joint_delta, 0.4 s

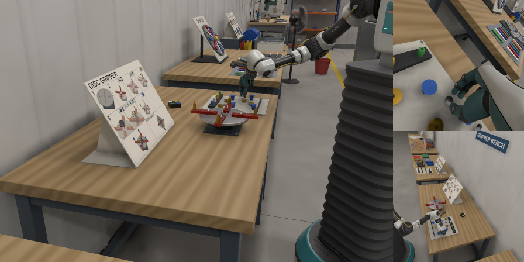R joints -12 51 92 16 -92 112, 283 -612 856, 0 0 -100, -30 -95 0, 15, tips 15 32 124, 23 62 125, 6 62 125, -10 40 66, -21 39 60. Torso joints 412. Base. Camera 1262 847 1327, -41 -84 -36, -90 43 1

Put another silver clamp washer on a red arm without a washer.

R516469468468518483499t500500500i500500500m500500500l500500500 B500500500
